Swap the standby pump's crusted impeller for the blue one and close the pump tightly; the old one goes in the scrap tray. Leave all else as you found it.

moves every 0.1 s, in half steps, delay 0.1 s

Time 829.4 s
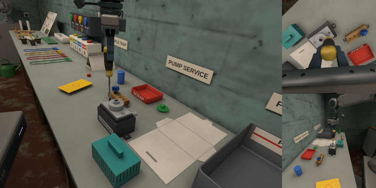C528 R480536382501600500483500599031e401472342

hold
R501500498
R501496498500506500500
R500494500500546500500
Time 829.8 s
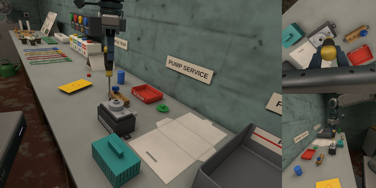C528 R480536382501600500485500599031e401472342

R500496500500590500500
R500498500500612500500
R500500500500616500500
R500500500500616500500
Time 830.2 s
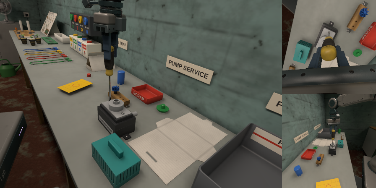C528 R480536382501600500556500583031e400472343

R500500500499616502500
R500500500499616502500
R500500500500616500500
R500498500500618500500
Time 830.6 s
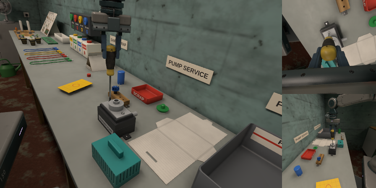C528 R480536382500600499599500513031e401472344

R500498500500618500500
R500500500500616500500
R498500499500616500500
R498500499500616500500
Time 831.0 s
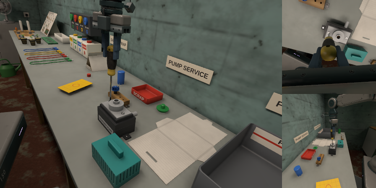C528 R480536382500600499575500433031e401472345

R500500500500616500500
R500500500500618500500
R500498500500618500500
R500498500500616500500
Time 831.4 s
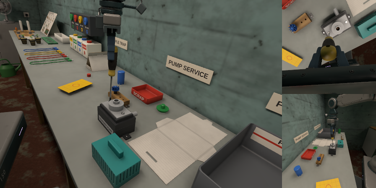C528 R480536382499600500498500400031e400472345

R500500500500616500500
R500500500500616500500
R500500500500616500500
R500500500500616500500
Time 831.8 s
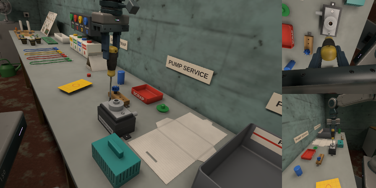C528 R480536382499600501424500436031e400472346

R501500498500610500500
R500504500500570500500
R500508500500518500500
R500506500500456500500
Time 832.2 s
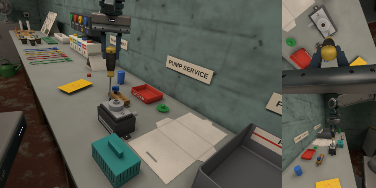C528 R480536382500600501402500481031e400472346

R500504500500410500500
R500504500500388500500
R500504500500382500500
R501504498500380500500
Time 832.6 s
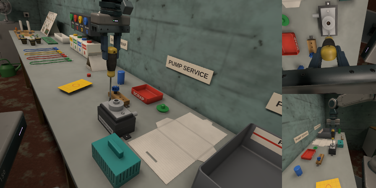C528 R480536382500600501440500420031e400472345

R500504500500380500500
R500504500500380500500
R500504500500380500500
R502504501499382502500
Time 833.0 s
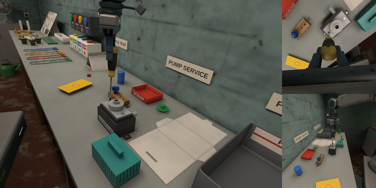C528 R480536382499600500521500402031e400472345

R502504501499382502500
R500504500500380500500
R499504497500380500500
R501504498500382500500
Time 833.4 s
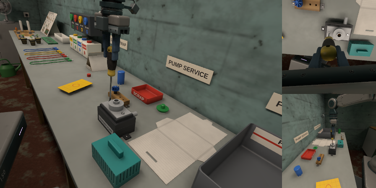C528 R480536382500600500588500452031e401472344

R500504500500382500500
R500504500500380500500
R500504500500380500500
R500504500500380500500
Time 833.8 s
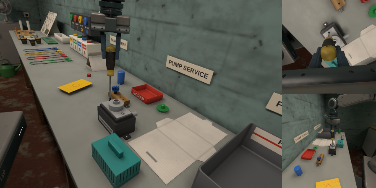C528 R480536382500600499594500535031e401472343

R500504500500380500500
R500504500500382500500
R502504501500382500500
R502504501500380500500
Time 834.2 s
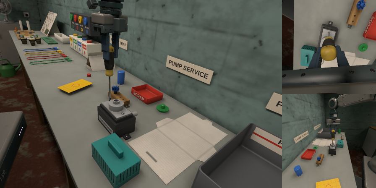C528 R480536382501600500536500593031e401472342

R500504500500388500500
R500504500500428500500
hold
hold
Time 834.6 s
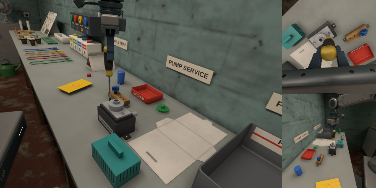C528 R480536382501600500484500599031e401472341

hold
R502500501
R502496501500506500500
R500494500500544500500
R500496500500588500500
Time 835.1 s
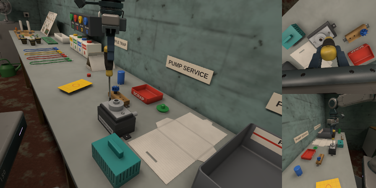C528 R480536382501600500497500600031e401472342

R500498500500612500500
R501500498500616500500
R499500497500616500500
R498500499500616500500
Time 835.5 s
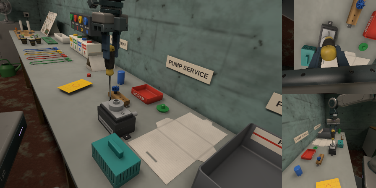C528 R480536381501600500572500570031e401472342

R500500500499618502500
R500498500499618502500
R500498500500616500500
R500500500500616500500
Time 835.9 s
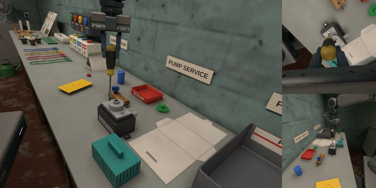C528 R480536382500600499600500491031e401472343

R500500500500616500500
R500500500499616502500
R500500500500616500500
R500500500500618500500
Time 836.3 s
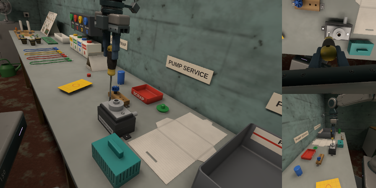C528 R480536382499600500559500419031e401473344

R500498500500618500500
R500498500500616500500
R500500500500616500500e494500510
R500500500500616500500
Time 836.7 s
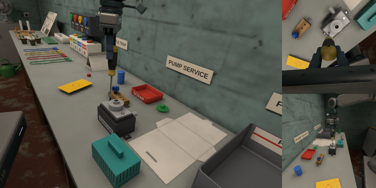C528 R480536381499600501477500403031e400473345

R499500502500616500500
R501500498500618500500
R500500500500616500500
R500500500500608500500
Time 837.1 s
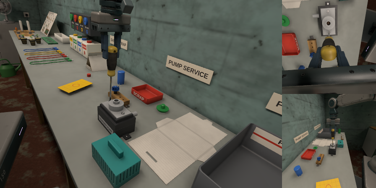C528 R480536382500600501411500453031e400472346

R498504499500570500500
R498506499500520500500
R500506500500456500500
R502504501500408500500
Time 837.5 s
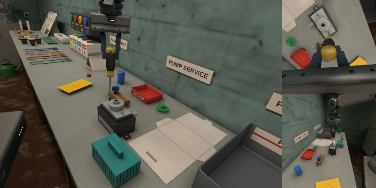C528 R480536382500600501405501470031e399472346

R502504501500386500500
R500504500500382500500
R500504500500382500500
R500504500500382500500
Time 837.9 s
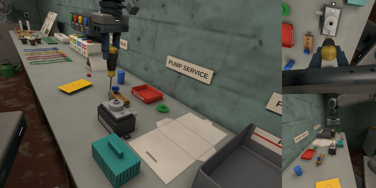C528 R480536382500600501458501409031e400472345

R500504500500380500500
R500504500500380500500
R500504500500380500500
R500504500500382500500
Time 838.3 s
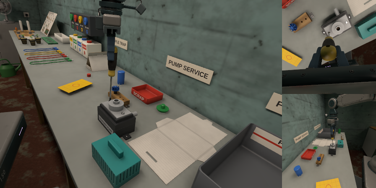C528 R480536382499600500541500409031e400472345

R500504500500382500500
R502504501500380500500
R502504501500380500500
R500504500500380500500
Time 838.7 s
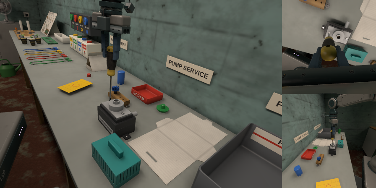C528 R480536382500600499596500472031e401473344

R500504500500380500500
R501504498500382500500
R500504500500382500500
R500504500500380500500
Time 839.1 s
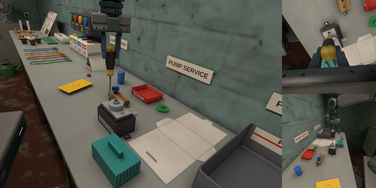C528 R480536382501600499584500554031e401472343

R500504500500380500500
R502504501500382500500
R502504501500382500500
R500504500500388500500
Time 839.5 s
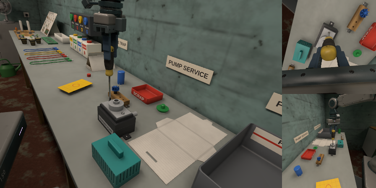C528 R480536382501600500515500599031e401472342

R501504498500428500500
R501504498500472500500
hold
hold
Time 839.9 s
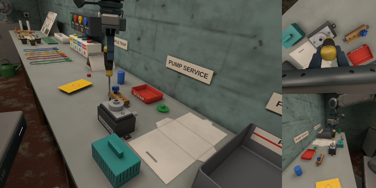C528 R480536382501600500484500599031e401472342

R500500500
R500496500500506500500
R500494500500546500500
R500496500500590500500
R502500501500612500500
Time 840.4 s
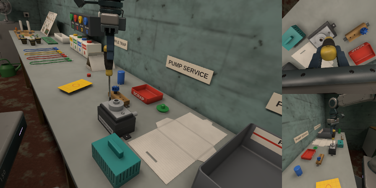C528 R480535382501600500506500600031e401472342

R500500500499616502500
R501498498499616502500
R500500500500616500500
R500500500498616499500
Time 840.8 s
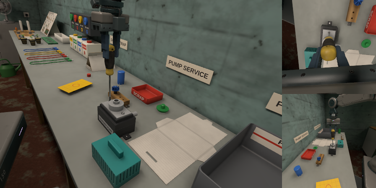C528 R480535382500600499579500561031e401472343

R498500499500616500500
R500500500500616500500
R500498500500616500500
R500498500500616500500
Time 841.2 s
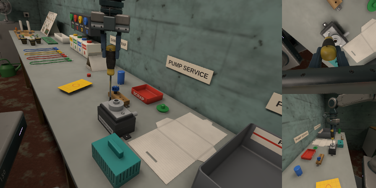C528 R480535382500600499598500481031e401472344

R500500500500618500500
R500500500500618500500
R500500500500616500500
R500500500500616500500
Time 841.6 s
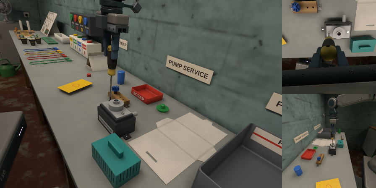C528 R480535382499600500549500413031e401473345

R500500500500616500500
R500500500500616500500
R500498500500616500500
R500498500500618500500
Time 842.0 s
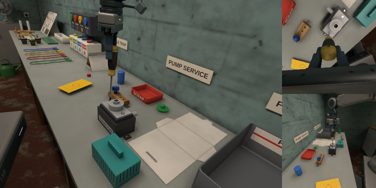C528 R480536382499600500467500406031e400473345

R500500500500618500500
R500500500500616500500
R498500499500608500500
R498504499500570500500
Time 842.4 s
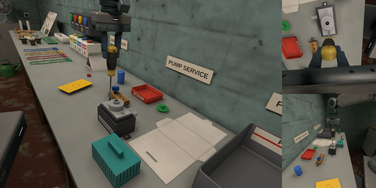C528 R480535382499600501407500463031e400472346

R500508500500518500500
R500506500500454500500
R500504500500406500500
R501504498500384500500
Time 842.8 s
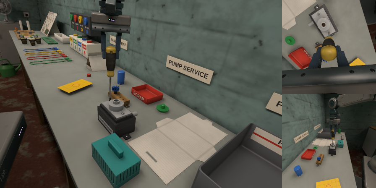C528 R480536382500600501408500460031e400472345

R500504500500378500500
R500504500500376500500
R500504500500376500500
R501504498500376500500
